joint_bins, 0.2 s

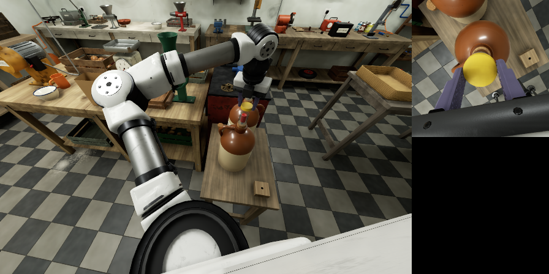R joints -26 109 73 107 75 91 134, 648 -267 416, 15 -14 -98, -64 -76 1, 45. Torso joints 636. Base. Camera 246 -16 743, 64 -13 -76, -21 -98 0

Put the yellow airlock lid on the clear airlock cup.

128 127 130 129 130 126 127 92 128 128 128 128
